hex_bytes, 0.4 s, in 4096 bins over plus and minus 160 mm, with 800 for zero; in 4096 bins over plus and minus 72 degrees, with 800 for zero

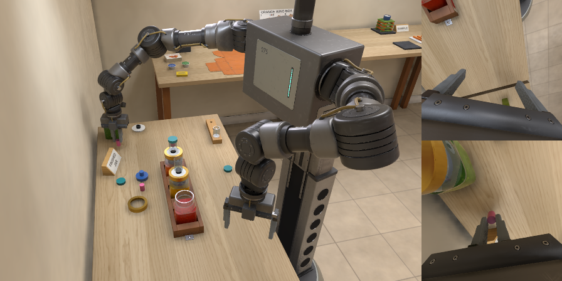R -405 915 1329, 0 100 0, 100 0 -2, 18. L 113 740 660, 0 100 0, 96 0 -29, 110. Base. Camera 1832, 1 57 82, 100 -1 0

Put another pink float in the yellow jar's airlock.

61D9DB4E6800800800E0A800800800800800800000800800800
